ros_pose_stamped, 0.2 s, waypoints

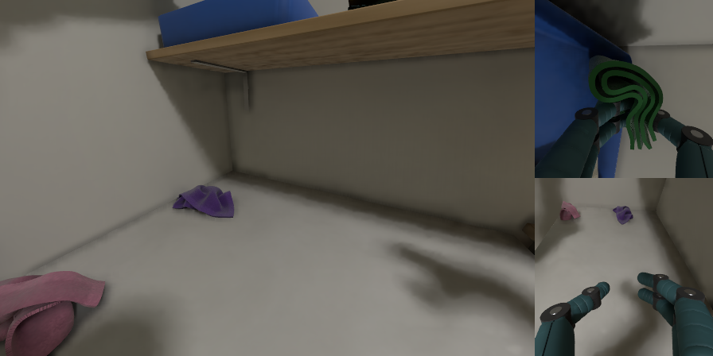R 452 -225 980, 15 80 -59, 99 -10 12, 36, tips 0 -27 145, 12 25 146, -12 26 146. L 735 429 1288, 85 13 -50, 50 7 86, 8, tips 0 31 145, 12 5 144, -12 6 144. Base. Head 26 24. Camera 191 40 1072, 82 40 -41, 43 -90 0
right_pose: {position: {x: 0.4521, y: -0.2252, z: 0.9805}, orientation: {x: -0.641, y: -0.619, z: -0.370, w: 0.263}}
right_gripper: {position: 0.0356}
right_thumb: {thumb_x: 0.0000, thumb_y: -0.0270, thumb_z: 0.1455}
right_index: {index_x: 0.0115, index_y: 0.0254, index_z: 0.1464}
right_middle: {middle_x: -0.0115, middle_y: 0.0259, middle_z: 0.1464}
left_pose: {position: {x: 0.7353, y: 0.4293, z: 1.2879}, orientation: {x: 0.566, y: 0.657, z: 0.378, w: 0.325}}
left_gripper: {position: 0.0082}
left_thumb: {thumb_x: 0.0000, thumb_y: 0.0310, thumb_z: 0.1446}
left_index: {index_x: 0.0115, index_y: 0.0052, index_z: 0.1442}
left_middle: {middle_x: -0.0115, middle_y: 0.0060, middle_z: 0.1437}
base: {forward: 0.0000, left: 0.0000, turn_left: 0.000}
head: {pan: 0.450, tilt: 0.421}

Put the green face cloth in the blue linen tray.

right_pose: {position: {x: 0.4521, y: -0.2252, z: 0.9807}, orientation: {x: -0.641, y: -0.619, z: -0.370, w: 0.264}}
right_gripper: {position: 0.0358}
right_thumb: {thumb_x: 0.0000, thumb_y: -0.0271, thumb_z: 0.1454}
right_index: {index_x: 0.0115, index_y: 0.0249, index_z: 0.1464}
right_middle: {middle_x: -0.0115, middle_y: 0.0260, middle_z: 0.1463}
left_pose: {position: {x: 0.7403, y: 0.4328, z: 1.2809}, orientation: {x: 0.566, y: 0.657, z: 0.378, w: 0.324}}
left_gripper: {position: 0.0000}
left_thumb: {thumb_x: 0.0000, thumb_y: 0.0273, thumb_z: 0.1438}
left_index: {index_x: 0.0115, index_y: 0.0081, index_z: 0.1427}
left_middle: {middle_x: -0.0115, middle_y: 0.0081, middle_z: 0.1425}
